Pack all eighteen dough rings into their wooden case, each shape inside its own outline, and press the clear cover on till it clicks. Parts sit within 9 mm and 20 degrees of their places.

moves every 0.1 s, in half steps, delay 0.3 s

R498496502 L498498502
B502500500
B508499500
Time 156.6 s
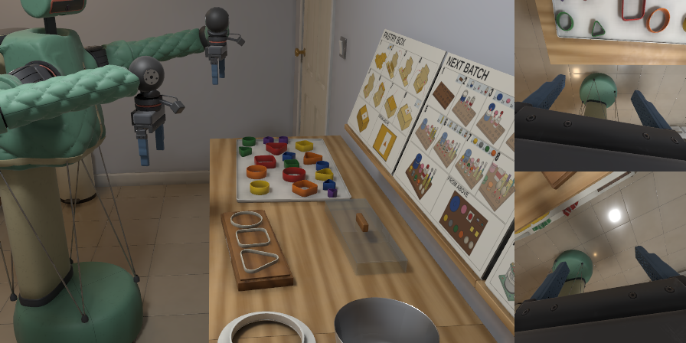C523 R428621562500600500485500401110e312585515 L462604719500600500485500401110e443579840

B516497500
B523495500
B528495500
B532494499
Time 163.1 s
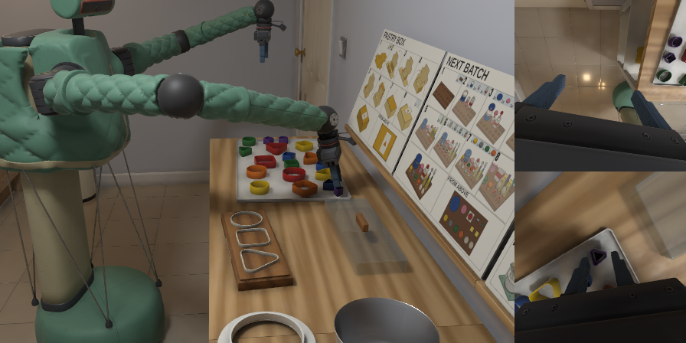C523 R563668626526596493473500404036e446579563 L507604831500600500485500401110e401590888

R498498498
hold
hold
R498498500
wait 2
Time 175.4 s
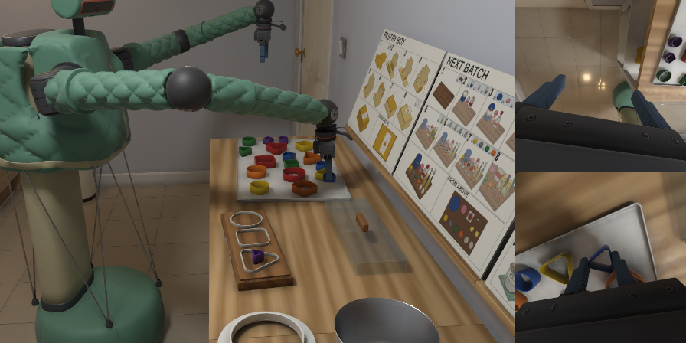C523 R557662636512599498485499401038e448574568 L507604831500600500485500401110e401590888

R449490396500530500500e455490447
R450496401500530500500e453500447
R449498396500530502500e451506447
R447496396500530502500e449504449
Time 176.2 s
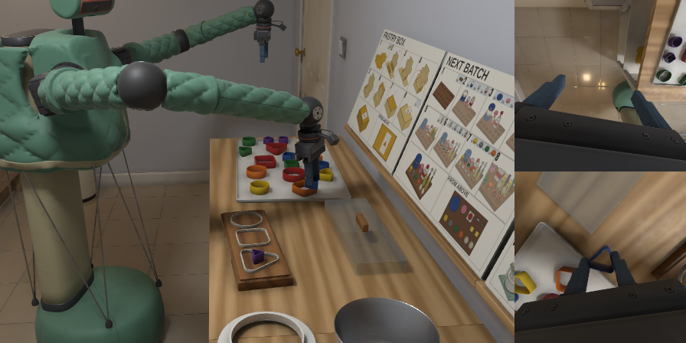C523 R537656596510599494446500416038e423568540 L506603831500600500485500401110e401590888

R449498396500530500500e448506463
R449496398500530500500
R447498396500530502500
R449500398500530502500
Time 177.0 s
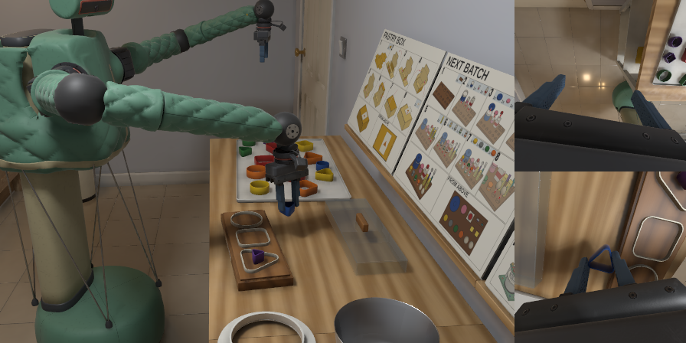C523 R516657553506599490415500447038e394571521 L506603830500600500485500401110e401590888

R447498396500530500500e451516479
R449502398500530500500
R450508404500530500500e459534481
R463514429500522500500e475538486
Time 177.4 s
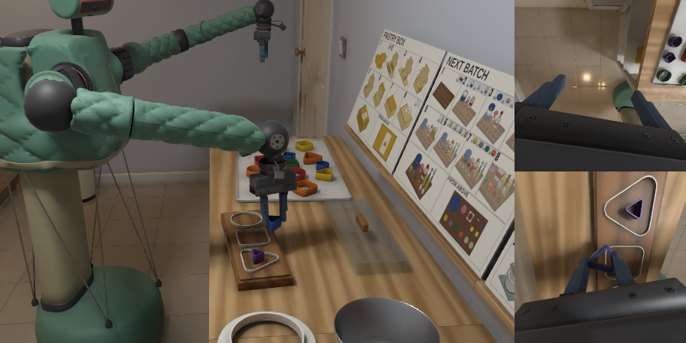C523 R506656535504599489407500465038e384573516 L506603830500600500485500401110e401589888

R477520458500512500500e496522496
R489514481e506510500
R496502496498502500500e512504503
Re518496505
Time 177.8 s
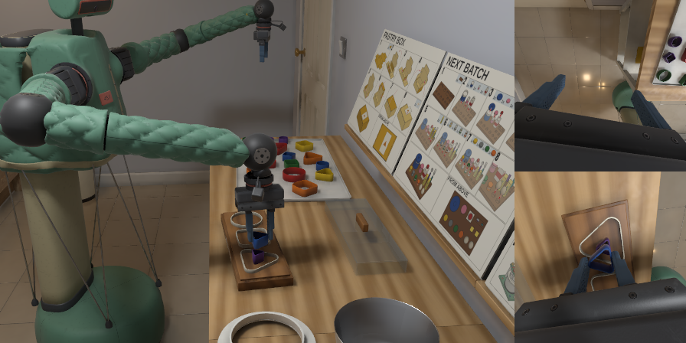C523 R498659518502599489402500482038e373579512 L506603830500600500485500401110e401590888

hold
R498496500
hold
hold
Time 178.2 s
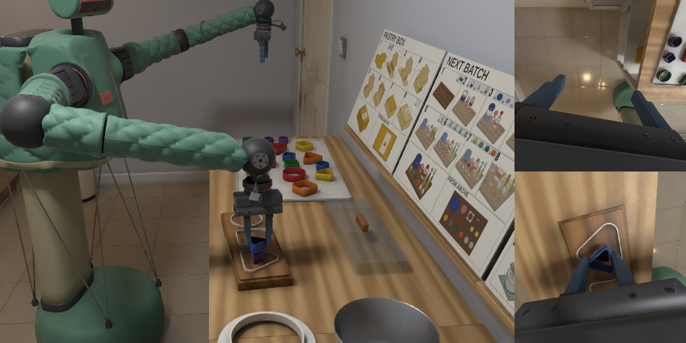C523 R497660516502599488401500483038e372580511 L507603830500600500485500401110e401590888

R498500500
R500504500500502500500
R500510500
R498516500
R496520496500498500500
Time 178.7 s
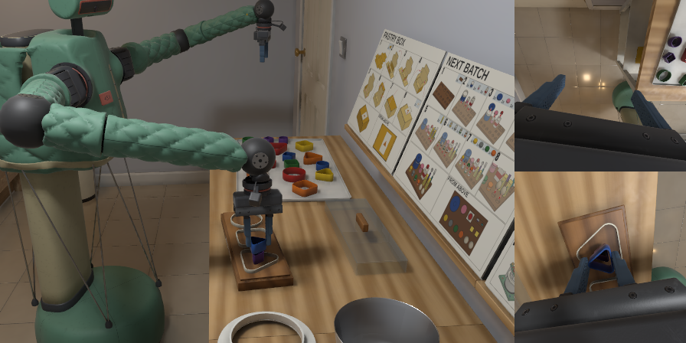C523 R497660516502599488401500483038e372580511 L507603830500600500485500401110e401590888

R496522496
R496522496
R498518500
R498512500
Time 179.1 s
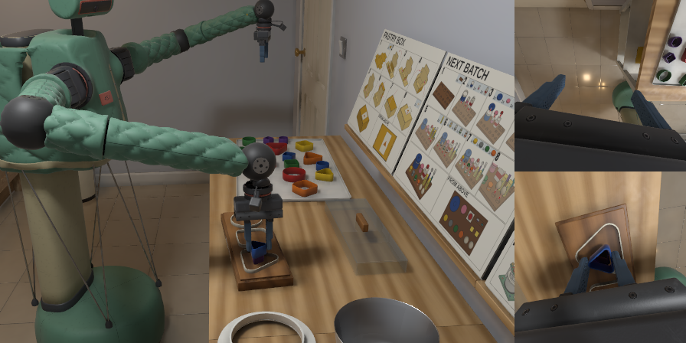C523 R497665515502599488401500483038e373581511 L507603830500600500485500401110e401590888

R498504500500500498510
R498500500500500500508
hold
hold
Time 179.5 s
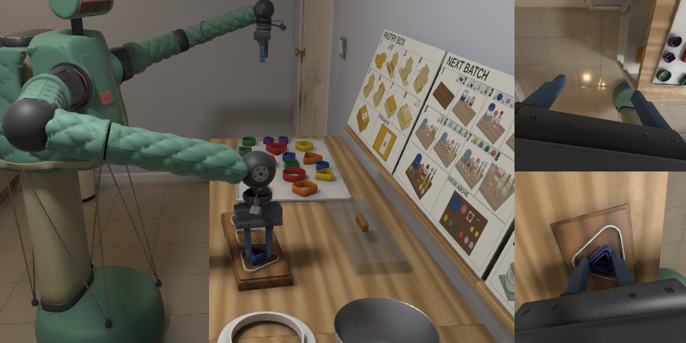C523 R497668515502599488401500483038e373582511 L507603830500600500485500401110e401590888

R496494500
R496476502
R497458508
R497452544
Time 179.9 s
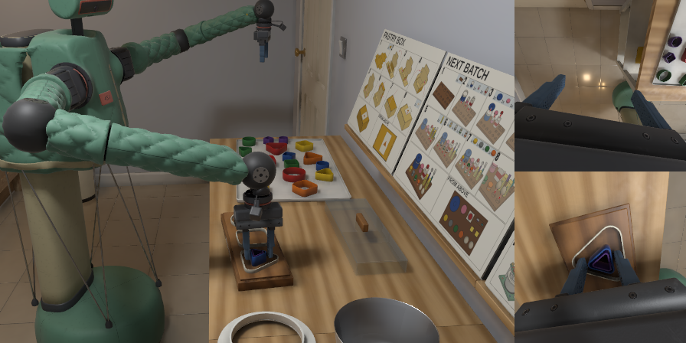C523 R497669515501599488401499483046e373582511 L507603830500600500485500401110e401590888

R494462584500498500515e518482507
R493476612e527484510
R492488616502498500500e529490510
R492496616e535488512
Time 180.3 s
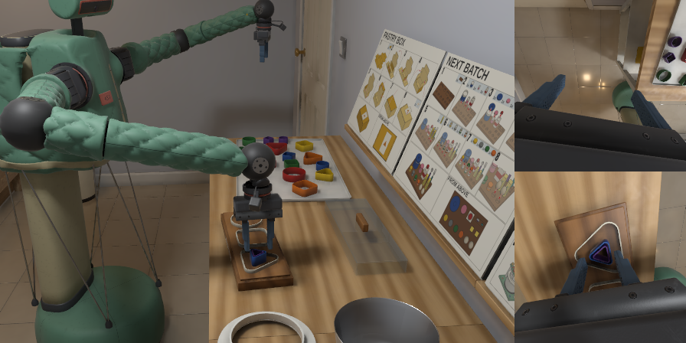C523 R497662519502599488401500483046e372581511 L506603830500600500485500401110e401590888

R490498614504498500500
R492498618
R490498618
R492496618504498500500e559488524
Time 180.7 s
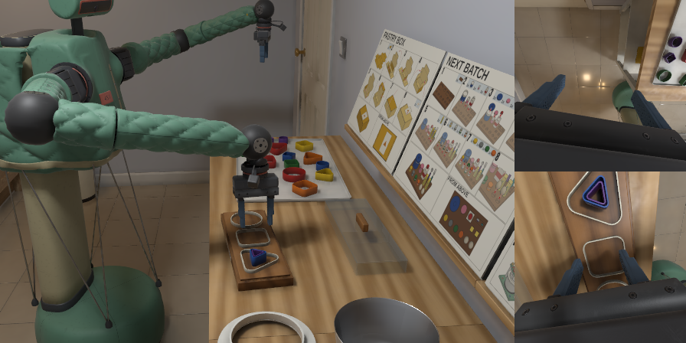C523 R496659545502599489402500482061e377577513 L507603830500600500485500401110e401590888

R492498618e560482526
R492498616504498500500e562484528
R492498616e564486530
R492498616504498500500e568486535
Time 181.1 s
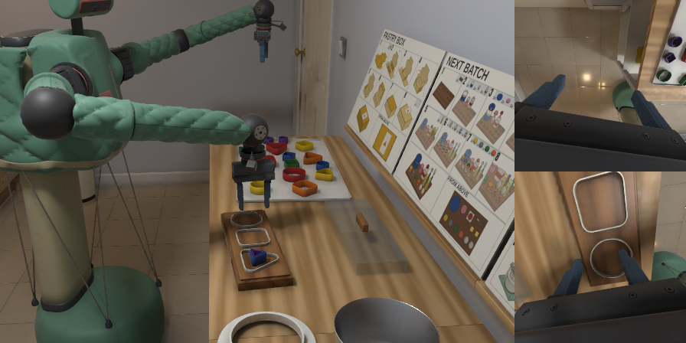C523 R494659567502599490402500481061e383576516 L507603830500600500485500401110e401590888

R490498616
R490498616504498502500
R490498618
R492498616504498500500e579490551
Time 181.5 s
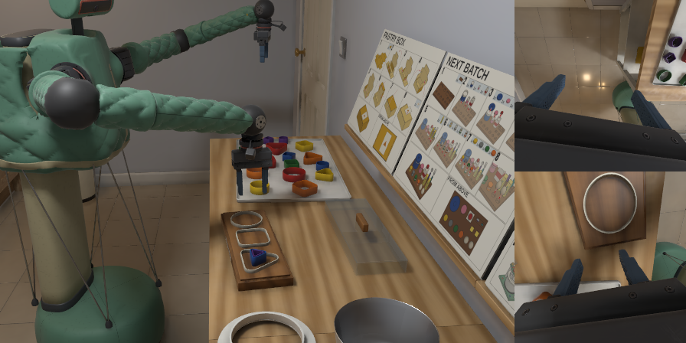C523 R493659592502600492402500480061e395572521 L507604831500600500485500401110e401590888

R492498616e579486555
R492498614502498500500e578492557
R492498616504498500500e580496563
R492498618e580496567
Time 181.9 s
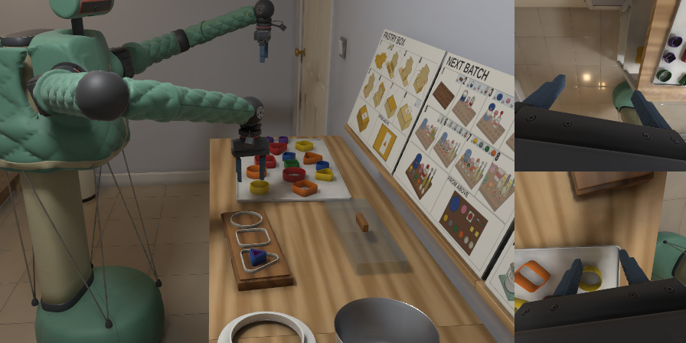C523 R492659617501600494402500478061e409570530 L507603831500600500485500401110e401589888

R490498616504498500500e579494575
R490498616
R492496614502498500500
R492496614504498500500
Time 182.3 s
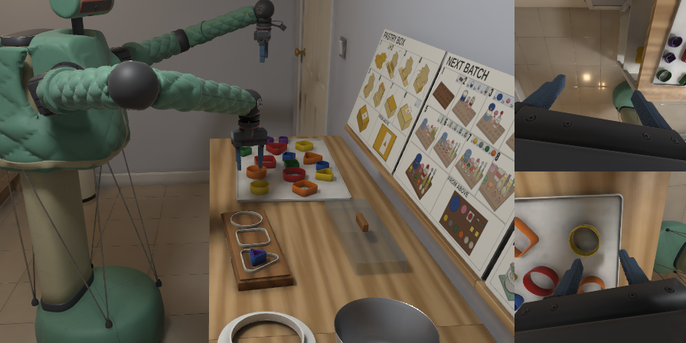C523 R491659641501600495403500478061e424567542 L507604831500600500485500401110e401589888

R492496616e570502589
R490498616e568500593
R490498618502498500500e566502597
R490498616504498500500e562510598
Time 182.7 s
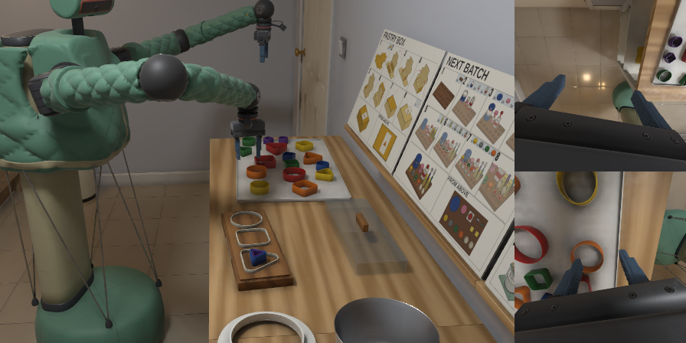C523 R489659668500600497403500476061e442566562 L507604831500600500485500401110e402590888

R492496616504498500500e558510600
R492498616e554514600
R490504614504498500500e549518603
R491516612
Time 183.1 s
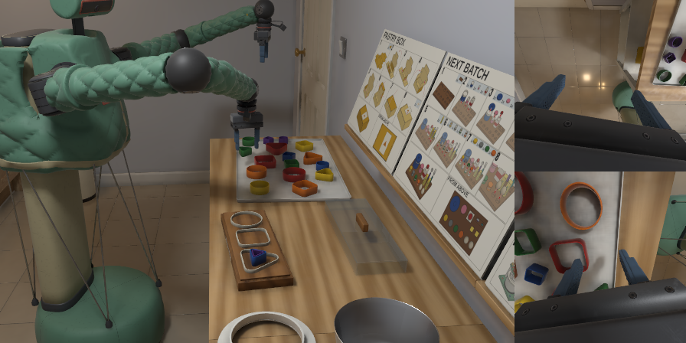C523 R488659693500600498403500475061e454565581 L507604831500600500485500401110e402589888

R493528602
R494540566
R496540532500498498500
R498524504
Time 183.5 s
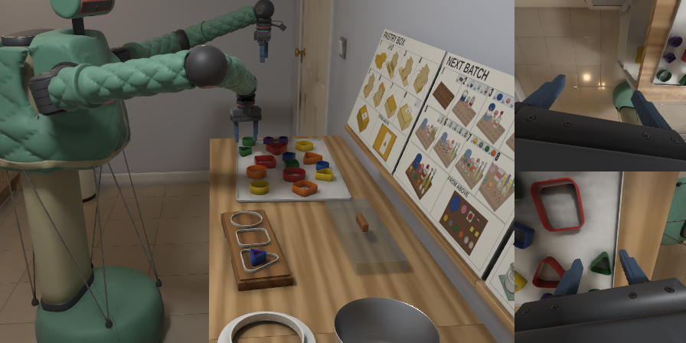C523 R487662717499600500403499474061e463569601 L507604831500600500485500401110e402589888

hold
R498498498
hold
R498498500
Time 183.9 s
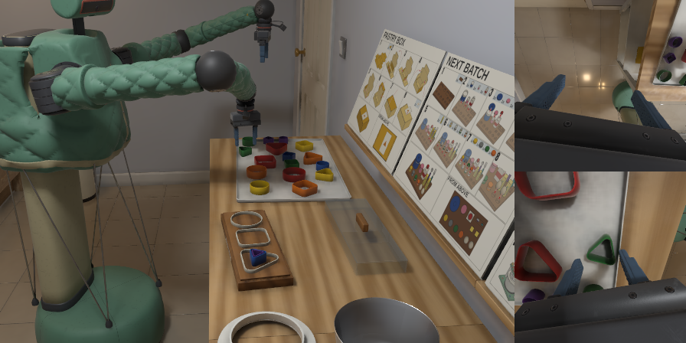C523 R486669724500600499404500473061e465572606 L507603830500600500485500401110e402589888

R498506496
R499514492
R498522494
R498524498
